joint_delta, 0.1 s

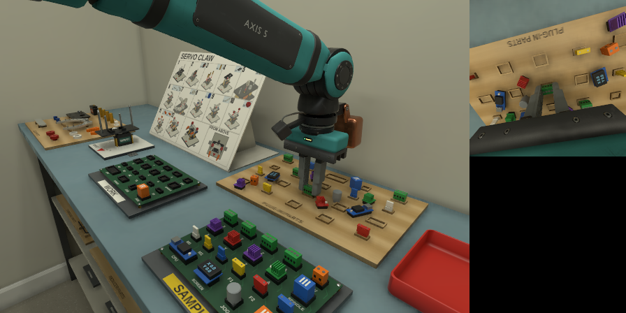R joints 19 14 96 0 69 -6, 743 -233 30, 0 0 -100, 22 98 0, 20. Camera 216 -405 313, 77 52 -38, 56 -83 0

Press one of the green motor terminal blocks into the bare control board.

R500498497500504500480
